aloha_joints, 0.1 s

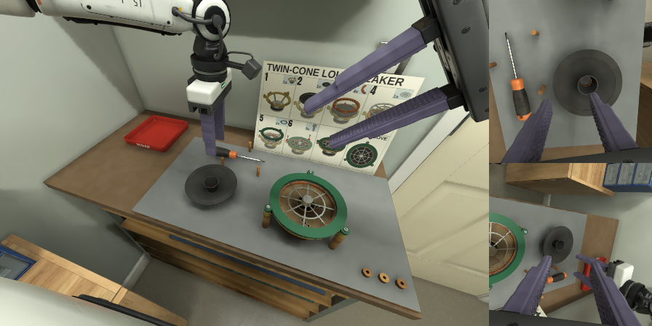R joints 110 49 -78 110 -51 68 -111, 390 -30 336, 3 71 -71, 3 70 71, 55. L joints 127 29 -127 89 -58 80 137, 495 192 172, -2 6 -100, -100 -2 2, 54. Torso joints 385. Base. Head 15 45. Camera 149 21 477, 68 18 -71, 26 -97 0
[2.220, 0.499, -2.212, 1.546, -1.014, 1.389, 2.388, 0.42, 1.916, 0.853, -1.357, 1.918, -0.894, 1.186, -1.942, 0.43, 0.385, 0.000, 0.000, 0.000, 0.263, 0.785]

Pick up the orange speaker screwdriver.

[2.087, 0.417, -2.215, 1.354, -1.051, 1.350, 2.300, 0.40, 1.915, 0.853, -1.357, 1.917, -0.893, 1.186, -1.943, 0.43, 0.385, 0.000, 0.000, 0.000, 0.263, 0.785]
